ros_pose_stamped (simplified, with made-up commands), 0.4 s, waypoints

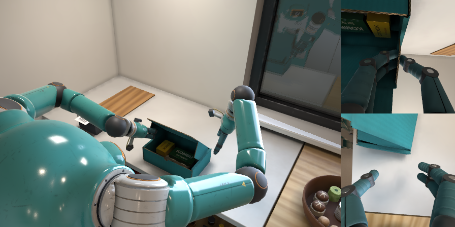R 562 -174 155, 4 26 -97, 97 21 9, 75, tips 0 -47 145, 12 45 146, -12 46 147. L 490 100 132, 79 1 -61, -2 100 -1, 0, tips 0 8 145, 12 -6 147, -12 -7 146. Base. Camera -226 -480 847, 69 46 -56, 56 -83 1
right_pose: {position: {x: 0.5623, y: -0.1740, z: 0.1548}, orientation: {x: -0.620, y: -0.774, z: -0.112, w: 0.067}}
right_gripper: {position: 0.0751}
right_thumb: {thumb_x: 0.0000, thumb_y: -0.0467, thumb_z: 0.1454}
right_index: {index_x: 0.0115, index_y: 0.0455, index_z: 0.1463}
right_middle: {middle_x: -0.0115, middle_y: 0.0456, middle_z: 0.1468}
left_pose: {position: {x: 0.4898, y: 0.0995, z: 0.1315}, orientation: {x: -0.011, y: 0.897, z: 0.000, w: 0.443}}
left_gripper: {position: 0.0000}
left_thumb: {thumb_x: 0.0000, thumb_y: 0.0076, thumb_z: 0.1451}
left_index: {index_x: 0.0115, index_y: -0.0061, index_z: 0.1468}
left_middle: {middle_x: -0.0115, middle_y: -0.0074, middle_z: 0.1456}
base: {forward: 0.0000, left: 0.0000, turn_left: 0.000}

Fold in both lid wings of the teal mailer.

right_pose: {position: {x: 0.5886, y: -0.1313, z: 0.1534}, orientation: {x: -0.753, y: -0.594, z: -0.135, w: 0.250}}
right_gripper: {position: 0.0760}
right_thumb: {thumb_x: 0.0000, thumb_y: -0.0470, thumb_z: 0.1453}
right_index: {index_x: 0.0115, index_y: 0.0458, index_z: 0.1463}
right_middle: {middle_x: -0.0115, middle_y: 0.0466, middle_z: 0.1464}
left_pose: {position: {x: 0.4906, y: 0.1002, z: 0.1297}, orientation: {x: -0.011, y: 0.898, z: 0.001, w: 0.440}}
left_thumb: {thumb_x: 0.0000, thumb_y: -0.0113, thumb_z: 0.1348}
left_index: {index_x: 0.0115, index_y: 0.0075, index_z: 0.1403}
left_middle: {middle_x: -0.0115, middle_y: 0.0064, middle_z: 0.1393}
